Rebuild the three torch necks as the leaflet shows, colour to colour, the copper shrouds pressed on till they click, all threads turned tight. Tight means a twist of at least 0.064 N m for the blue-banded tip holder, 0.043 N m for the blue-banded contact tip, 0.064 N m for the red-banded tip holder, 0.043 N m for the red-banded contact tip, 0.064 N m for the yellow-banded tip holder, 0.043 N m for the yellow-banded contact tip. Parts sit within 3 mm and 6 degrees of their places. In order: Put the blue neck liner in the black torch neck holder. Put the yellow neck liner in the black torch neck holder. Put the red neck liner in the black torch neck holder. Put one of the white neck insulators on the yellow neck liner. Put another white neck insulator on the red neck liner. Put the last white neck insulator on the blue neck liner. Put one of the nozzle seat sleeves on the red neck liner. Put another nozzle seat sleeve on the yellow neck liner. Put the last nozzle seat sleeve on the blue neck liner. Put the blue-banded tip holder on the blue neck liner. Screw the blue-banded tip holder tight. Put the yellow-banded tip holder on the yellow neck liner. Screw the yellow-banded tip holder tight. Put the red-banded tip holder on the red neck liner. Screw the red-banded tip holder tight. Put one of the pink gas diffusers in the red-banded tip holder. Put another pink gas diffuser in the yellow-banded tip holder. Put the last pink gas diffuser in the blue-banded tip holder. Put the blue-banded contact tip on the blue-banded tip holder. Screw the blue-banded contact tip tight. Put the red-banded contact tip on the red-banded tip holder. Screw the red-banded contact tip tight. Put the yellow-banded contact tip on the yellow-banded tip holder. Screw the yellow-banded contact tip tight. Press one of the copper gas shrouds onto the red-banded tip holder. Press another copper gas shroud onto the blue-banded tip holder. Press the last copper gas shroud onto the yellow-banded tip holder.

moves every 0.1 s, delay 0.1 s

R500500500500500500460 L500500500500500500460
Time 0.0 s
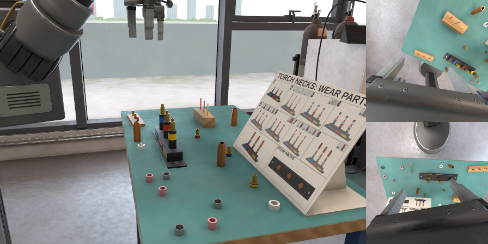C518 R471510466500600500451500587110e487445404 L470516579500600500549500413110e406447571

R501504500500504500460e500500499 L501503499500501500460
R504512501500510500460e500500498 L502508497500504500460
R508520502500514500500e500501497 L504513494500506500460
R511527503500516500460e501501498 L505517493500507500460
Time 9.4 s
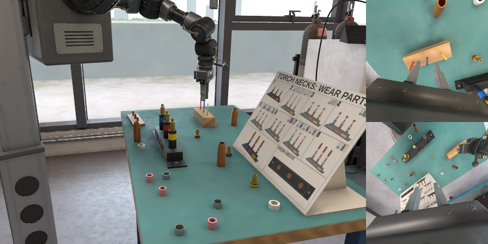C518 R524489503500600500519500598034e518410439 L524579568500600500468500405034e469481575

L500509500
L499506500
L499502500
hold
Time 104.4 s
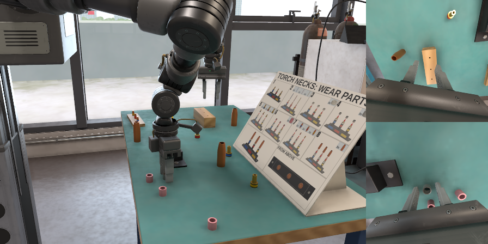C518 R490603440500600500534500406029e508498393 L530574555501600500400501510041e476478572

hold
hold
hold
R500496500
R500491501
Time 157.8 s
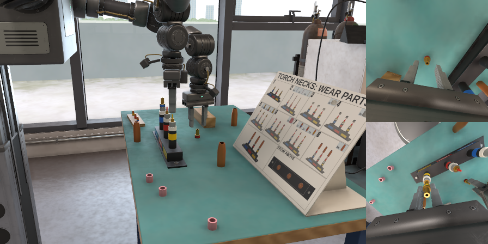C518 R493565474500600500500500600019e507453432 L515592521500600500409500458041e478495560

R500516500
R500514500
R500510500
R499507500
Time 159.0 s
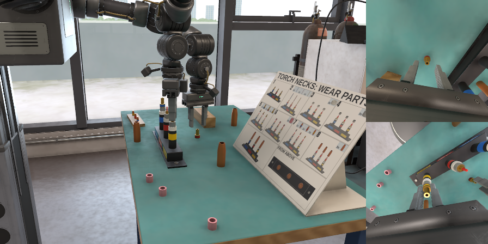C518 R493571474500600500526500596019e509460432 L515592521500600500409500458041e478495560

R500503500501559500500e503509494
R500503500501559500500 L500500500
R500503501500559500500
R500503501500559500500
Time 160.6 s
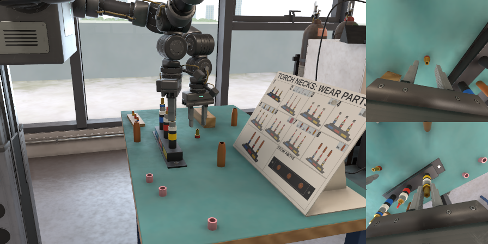C518 R492571474500600500470500405019e512472425 L514592521500600500409500458041e478495560

R501503500500559500500e501509497
R501503500500559500500
R501503499500559500500
R501503499501559500500e501508497 Le500499500
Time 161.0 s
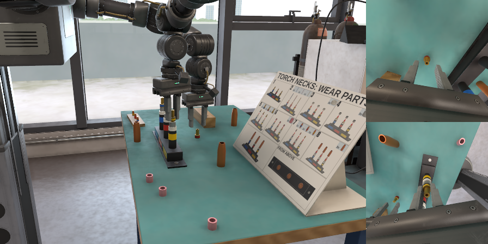C518 R492571475500600500411500455019e512476424 L515592521500600500409500458041e478495560

R501503499501559499500
R501503499500559500500e500501501 Le500499500
R500503499500559500500e500497502
R500503499500559500500
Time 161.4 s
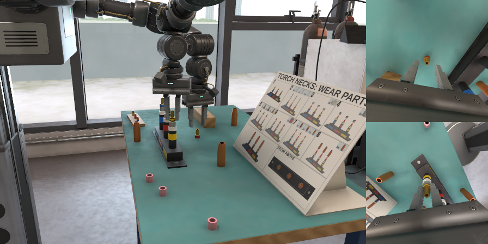C518 R492571475500600500405500532019e512476424 L514592521500600500409500458041e478495560

R500503499500556500500
R500503499500538500500
hold
hold
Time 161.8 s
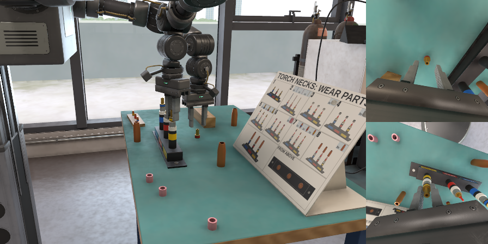C518 R493571475500600500434500575019e512477423 L515592521500600500409500458041e478495560

hold
R500503499500501500510
hold
hold
hold
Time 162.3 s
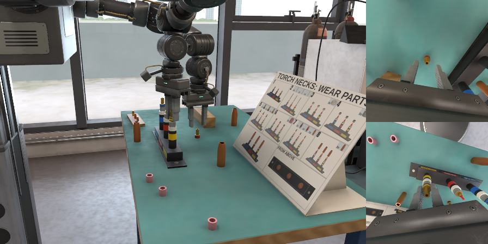C518 R492572474500600500435500576029e512478423 L515592521500600500409500458041e478495560

R500499500500496500500e500495501
R499499500500477500500e499494503
R499499501500455500500
R500500500500442500500
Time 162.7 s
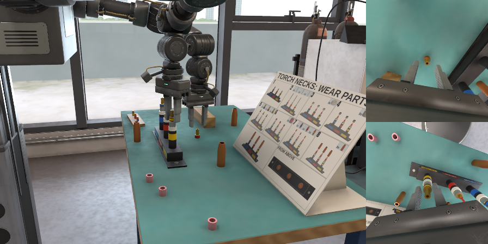C518 R492572474500600500422500562029e512476424 L515592521500600500409500458041e478495560

R500500500499439500500e500491503
R500500500499440500500
R500499500499440500500
R500499500500440500500e499492502
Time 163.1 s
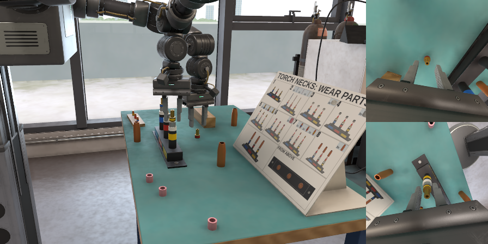C518 R493572474500600500401500485029e512473425 L515592520500600500409500458041e478495560

R499500500500439500500
R499500499500439500500
R500500500500439500500e499491503
R500500500500440500500
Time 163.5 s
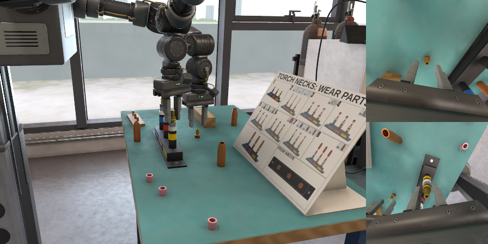C518 R492572474500600500444500417029e511470426 L515592520500600500409500458041e478495560

R500500501500439500500
R500499500499439500500e498491506
R500499500500439500500
R499499500500439500500
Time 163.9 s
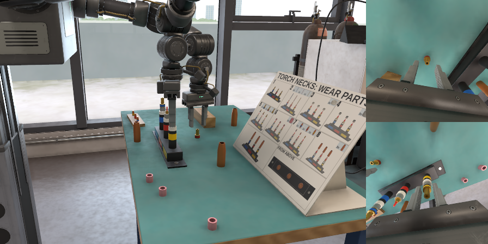C518 R493572474500600500523500403029e511467428 L515592521500600500409500458041e478495560

R499500500500439500500e498491505
R500500500500439500500
R500500500500440500500
R500500500500440500500
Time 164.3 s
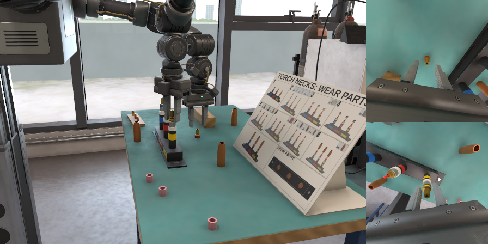C518 R492572474500600500587500451029e510464429 L515592520500600500409500458041e478495560

R500499499500440500500e497491506
R500499500500440500500e499499502
R500500500500439500500
R500500500500439500500
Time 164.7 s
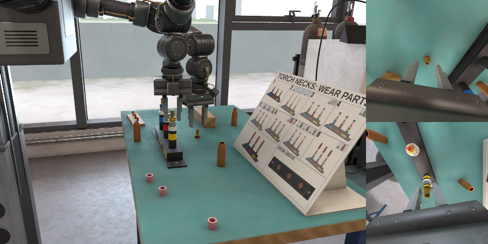C518 R492572474500600500595500531029e510463430 L515592521500600500409500458041e478495560

R500500499500439500500
R499500500499439500500e501503499
R499500500499439500500
R500500500500440500500
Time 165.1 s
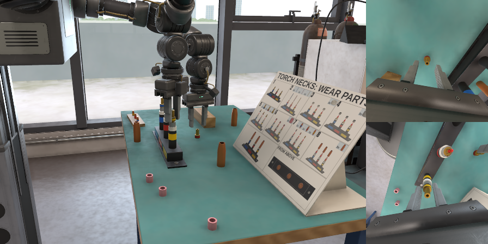C518 R492572474500600500541500591029e509463431 L515592521500600500409500458041e478495560

R500500500500444500500
R500499500500462500500
R500499500500483500500
hold
